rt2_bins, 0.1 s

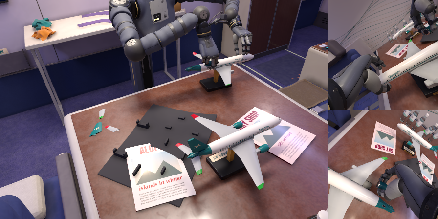R 546 -97 896, -25 23 -94, 87 -38 -32, 20, tips 15 27 124, 24 61 126, 6 63 125, -10 43 56, -22 42 51. L 576 127 875, 34 -26 -90, -82 39 -42, 53, tips 15 -13 124, 24 -81 125, 6 -81 125, -10 -40 66, -21 -39 60. Base. Camera 1138 -937 1444, -58 52 -62, 70 71 -7

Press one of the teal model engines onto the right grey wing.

0 138 144 131 128 131 125 242 128 128 128 128 128 128 128 128 128 128 128 128 128 128 128 128 128 128 128 128 128 112 128 128 128 128 128 128 128 128 128 128 128 128 128 128 128 128 128 128
